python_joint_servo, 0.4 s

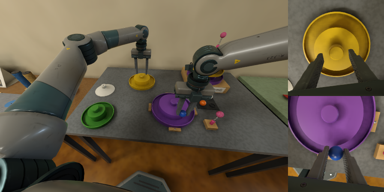R joints 124 26 -114 125 -69 68 -100, 456 -88 941, 1 -1 -100, 16 -99 1, 34. L joints 102 23 -98 60 -79 92 -135, 765 210 942, 0 1 -100, 16 -99 -1, 62. Torso joints 594. Camera 136 22 1323, 69 19 -69, 26 -97 0
right.servo_j([2.163, 0.454, -1.993, 2.187, -1.210, 1.181, -1.752])
right.gripper.move(0.034)
left.servo_j([1.772, 0.409, -1.715, 1.048, -1.387, 1.609, -2.356])
left.gripper.move(0.062)
torso.move(0.594)

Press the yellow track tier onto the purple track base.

right.servo_j([2.105, 0.387, -2.018, 2.232, -1.299, 1.108, -1.632])
right.gripper.move(0.030)
left.servo_j([1.738, 0.418, -1.721, 1.071, -1.406, 1.570, -2.344])
